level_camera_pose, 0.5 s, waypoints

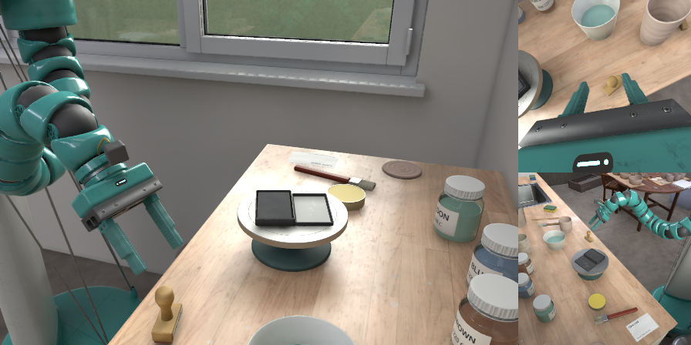R -146 378 513, 56 73 -38, -56 0 -83, 60. Camera 501, 0 44 90, 100 0 0
R463594378556573462444500417060

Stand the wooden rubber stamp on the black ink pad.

R460597376556573461443500418060
